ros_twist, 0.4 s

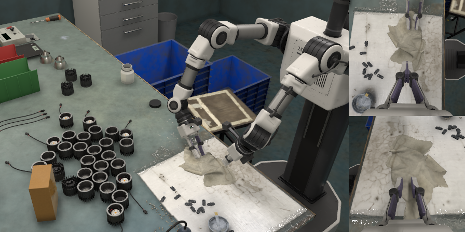R 599 -108 28, 0 72 -69, 100 1 0, 20. L 619 55 122, 0 -49 -87, -100 0 0, 0. Camera 1404 721 1060, -50 -63 -59, -80 60 4

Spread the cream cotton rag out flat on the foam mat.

right_twist: {linear: {x: 0.000, y: 0.000, z: 0.000}, angular: {x: 0.00, y: 0.00, z: 0.00}}
right_gripper: {position: 0.020}
left_twist: {linear: {x: 0.054, y: -0.175, z: -0.109}, angular: {x: -0.35, y: -0.01, z: 0.01}}
left_gripper: {position: 0.000}
